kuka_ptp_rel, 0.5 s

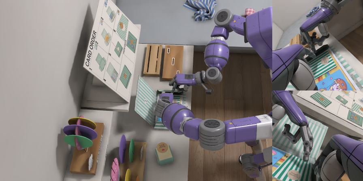R joints 100 46 -104 125 -12 -77 111, 540 -91 45, 54 15 -83, 84 -9 53, 0, tips 21 44 81, 17 47 124, 6 44 74, -10 40 66. L joints 132 22 -127 78 -27 38 108, 553 9 45, 0 -4 -100, -1 100 -4, 84, tips 15 21 118, 21 -114 119, 5 -41 64, -13 -116 116. Torso joints 365. Base. Camera 475 878 1596, 14 -52 -84, -99 -11 -9

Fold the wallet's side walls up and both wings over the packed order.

R: PTP_REL {A1 4.80, A2 5.56, A3 4.44, A4 -0.90, A5 18.99, A6 15.57, A7 -1.87}
R: SET_index({index_x 0.2, index_y -0.9, index_z -0.1})
L: PTP_REL {A1 -5.59, A2 8.29, A3 9.60, A4 1.25, A5 5.09, A6 2.43, A7 -9.41}
L: GRIP(83.0)
